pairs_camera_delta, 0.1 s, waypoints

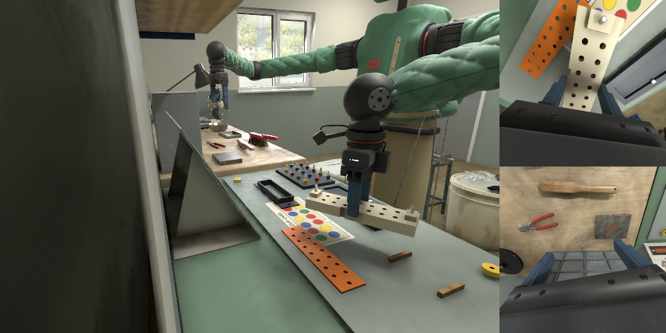R -140 -305 1191, 3 95 30, 54 24 -81, 110. L 222 76 525, 3 95 30, 62 -25 74, 58. Base. Camera 1193, -3 -95 -30

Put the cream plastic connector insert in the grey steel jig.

R: position x=+1 y=-1 z=+0 rotation rx=-0.1 ry=+0.0 rz=+0.1 | L: position x=+4 y=-4 z=+7 rotation rx=+0.0 ry=-6.5 rz=-1.9 grip=-10 | base forward=+0 left=-1 turn_left=+0.0
